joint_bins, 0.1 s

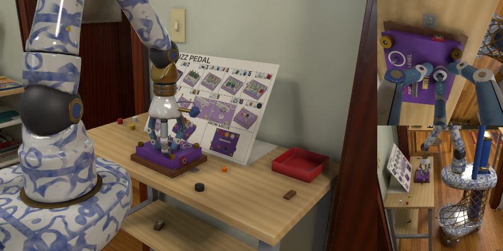R joints -24 14 -27 135 11 33 -169, 372 -5 59, 0 0 -100, -92 39 0, 28, tips 0 -22 147, 19 11 146, -19 11 147. Torso joints 532. Base. Camera -272 -591 432, 74 58 -34, 62 -78 0

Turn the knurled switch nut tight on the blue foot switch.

128 128 128 128 128 128 128 33 128 130 128 126 127 128 130 127 128 128 128 128 128
